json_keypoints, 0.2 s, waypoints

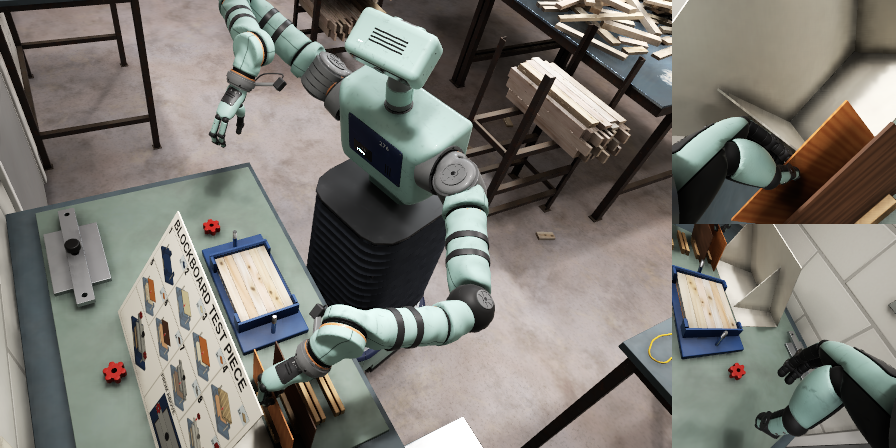R 420 -198 1052, 0 0 -100, 97 26 0, 46, tips 12 10 104, 18 68 105, 4 68 105. L 683 322 944, 5 -1 -100, -96 27 -6, 0, tips 13 -35 105, 17 -45 105, 3 -45 106. Base. Camera 945 599 1830, -52 -43 -74, -74 66 14
{"right": {"points": [420.7, -198.5, 1172.2, 388.4, -206.5, 1052.2, 452.1, -189.5, 1052.1], "thumb": [12.5, 9.8, 104.3], "index": [17.6, 68.3, 105.0], "middle": [3.8, 68.5, 105.2]}, "left": {"points": [676.4, 323.6, 1063.8, 673.2, 324.6, 943.4, 692.4, 319.3, 944.5], "thumb": [12.6, -35.1, 104.6], "index": [17.5, -45.1, 104.9], "middle": [2.8, -44.9, 105.8]}, "base": [0.0, 0.0, 0.000]}

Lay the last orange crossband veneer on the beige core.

{"right": {"points": [420.8, -198.5, 1172.1, 388.4, -206.6, 1052.2, 452.3, -189.5, 1052.0], "thumb": [12.3, 9.6, 104.3], "index": [17.6, 68.5, 105.0], "middle": [3.8, 68.3, 105.1]}, "left": {"points": [676.4, 324.0, 1087.9, 673.1, 324.9, 967.5, 692.4, 319.6, 968.6], "thumb": [14.7, -52.3, 97.6], "index": [16.8, -35.2, 100.6], "middle": [3.7, -37.2, 101.8]}, "base": [-0.1, 0.0, 0.000]}
